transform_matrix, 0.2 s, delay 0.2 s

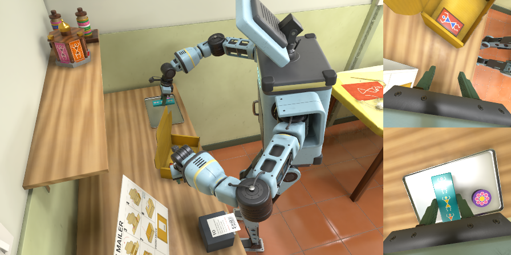R 598 -308 85, 20 7 -98, 31 -95 -1, 43. L 390 296 144, -1 -27 -96, -95 -31 9, 55. Base. Camera 297 1010 1095, 7 -74 -67, -100 -9 0
right matrix: 0.931 0.309 0.196 0.598 0.301 -0.951 0.071 -0.308 0.208 -0.007 -0.978 0.085; gripper: 0.043
left matrix: 0.325 -0.946 -0.005 0.390 -0.912 -0.311 -0.266 0.296 0.250 0.091 -0.964 0.144; gripper: 0.055
base: 0.000 0.000 0.000

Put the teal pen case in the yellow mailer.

right matrix: 0.934 0.301 0.194 0.581 0.293 -0.954 0.070 -0.295 0.206 -0.008 -0.979 0.088; gripper: 0.041
left matrix: 0.324 -0.946 -0.005 0.390 -0.912 -0.311 -0.266 0.296 0.249 0.091 -0.964 0.144
